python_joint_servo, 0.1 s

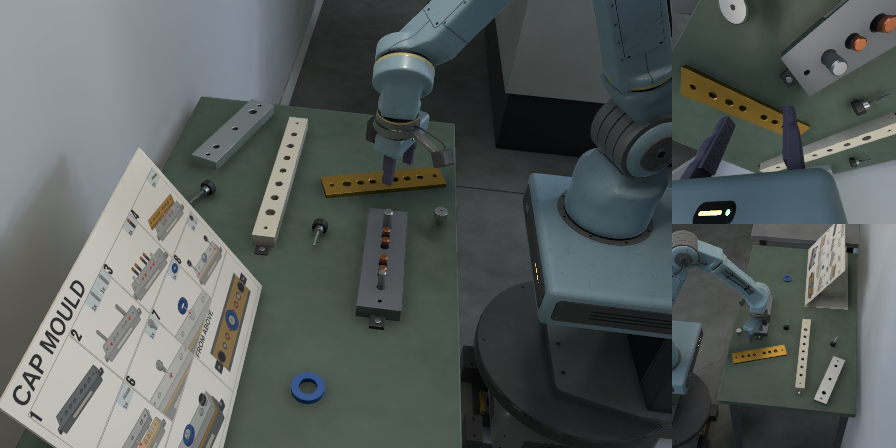R joints -23 21 -9 121 -7 44 26, 454 113 74, 1 0 -100, 43 90 0, 59. Torso joints 295. Camera 470 983 724, 6 -75 -66, -99 -12 5
arm.servo_j([-0.404, 0.364, -0.149, 2.115, -0.123, 0.771, 0.449])
arm.gripper.move(0.059)
torso.move(0.295)

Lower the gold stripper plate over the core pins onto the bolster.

arm.servo_j([-0.269, 0.366, -0.048, 2.147, -0.164, 0.724, 0.070])
